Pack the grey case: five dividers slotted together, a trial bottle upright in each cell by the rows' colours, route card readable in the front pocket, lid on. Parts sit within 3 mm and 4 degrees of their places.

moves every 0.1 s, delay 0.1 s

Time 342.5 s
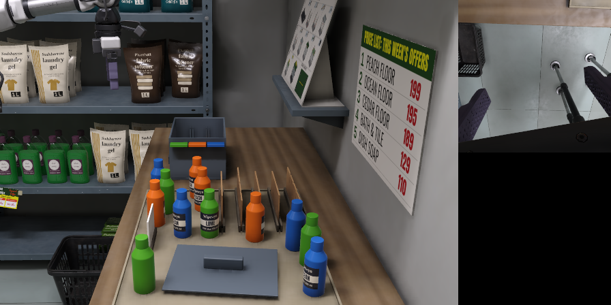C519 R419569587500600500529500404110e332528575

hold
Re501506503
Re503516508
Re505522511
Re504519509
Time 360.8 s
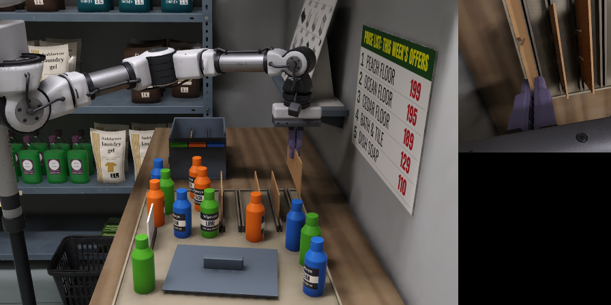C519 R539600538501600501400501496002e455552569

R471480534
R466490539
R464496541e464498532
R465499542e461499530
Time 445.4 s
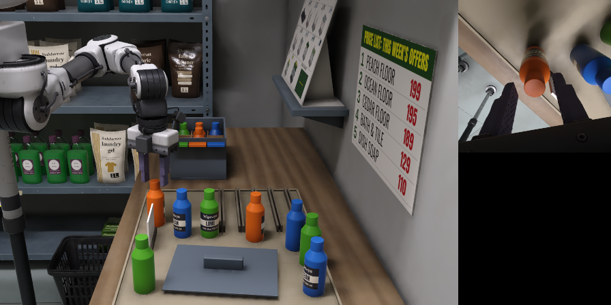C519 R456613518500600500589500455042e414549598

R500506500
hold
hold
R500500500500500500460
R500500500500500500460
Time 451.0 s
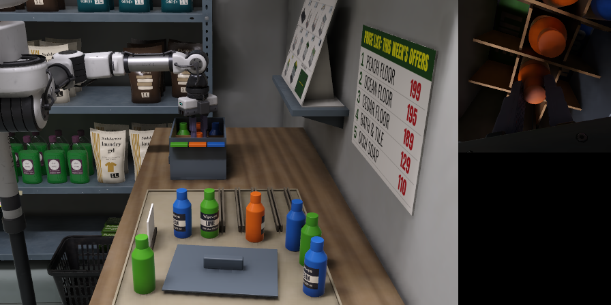C519 R476616613501600500585499553023e386560604

hold
hold
hold
R500497500
R500490500
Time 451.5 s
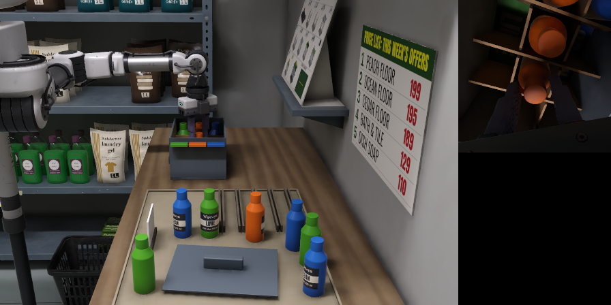C519 R476616613501600500585499553034e386560604

R500483498500501500500
R500477493500502500500
R499477481500505500508
R498482465500510500500e499489499
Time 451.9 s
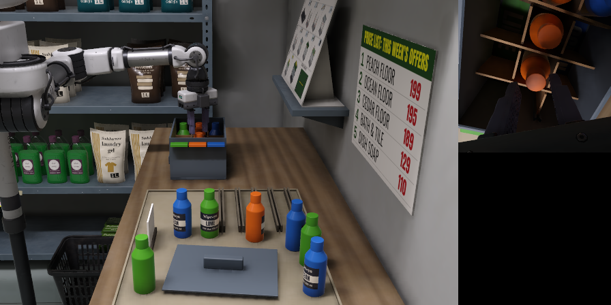C519 R476609612501600500586499552034e386558604

R498489454500513501500e500490499
R499495449500515501500e505494499
R499499448500515500500e505500500
R498500448499515500500e507500500
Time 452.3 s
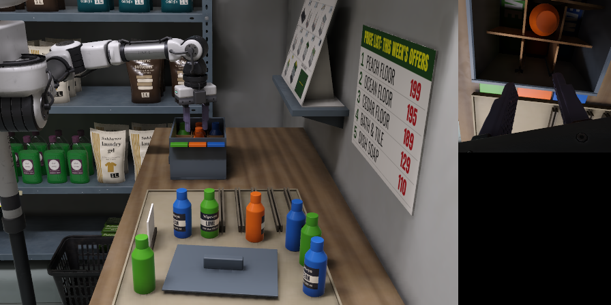C519 R476604593500600501593499535042e386554604

R498500448499515500500e513499499
R499500448499515500500e516500499
R499500448499515500500e519498498
R498500447500515500500
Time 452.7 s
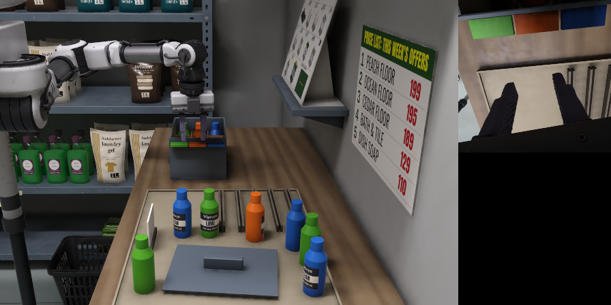C519 R475604570501600500599499513042e391553604

R498500447500515500500
R499500448499515500500
R499500448499515501500e534496492
R498501448500515501500
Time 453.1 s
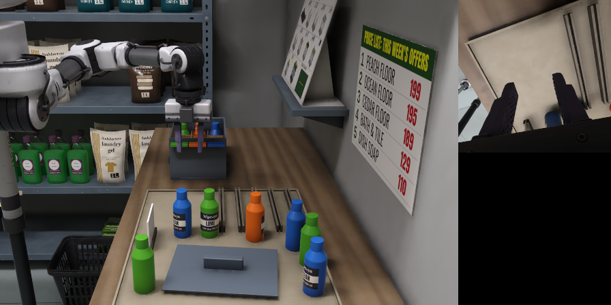C519 R474604547501600500600499490042e403553602

R498501448500515500500
R498501448500516500500
R498501449500515500500e541495481
R498502451499514500500e539495479
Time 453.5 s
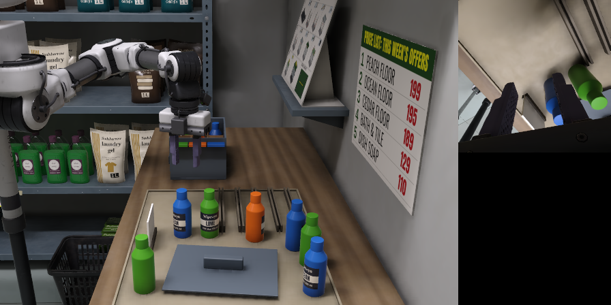C519 R474604524500600500595500467042e420551596

R499502460499512500500
R499502472500508500500
R499502484500504500500
R500501494
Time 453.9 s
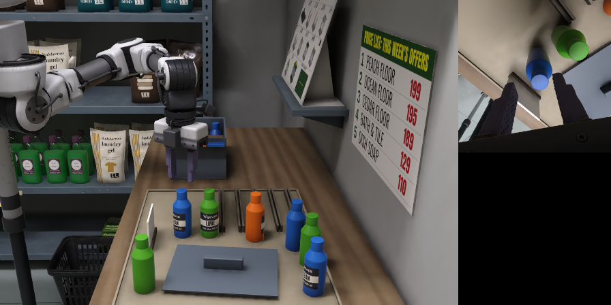C519 R473605507500600500587500451042e434550588

hold
hold
hold
R500506500
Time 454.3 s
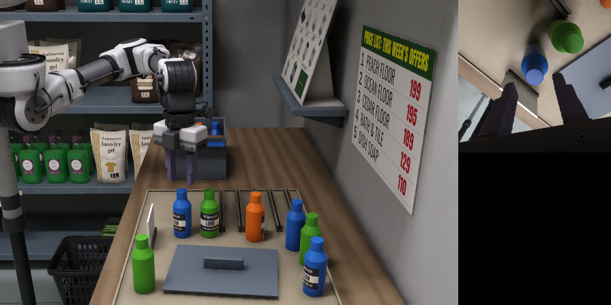C519 R473605505500600500587500450042e436550587

R500513501
R500518501499501500500
R500519500
R500516500
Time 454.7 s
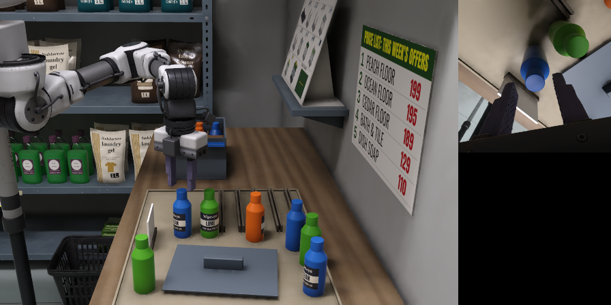C519 R473610506500600500587500450042e436553588

R500511500
R500506500
hold
hold
